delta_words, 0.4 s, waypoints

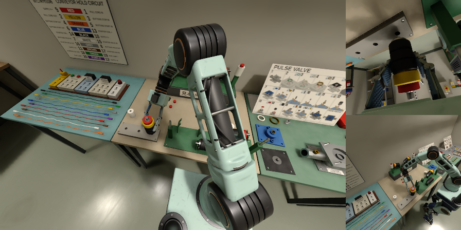R -124 541 332, -33 67 -67, 90 0 -44, 58. Base. Camera 657, 0 81 59, 100 0 0

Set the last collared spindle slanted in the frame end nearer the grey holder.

R right 43 up 103 away 17 tipaway 15 cw 21 tipright 11 close 9 B500500500
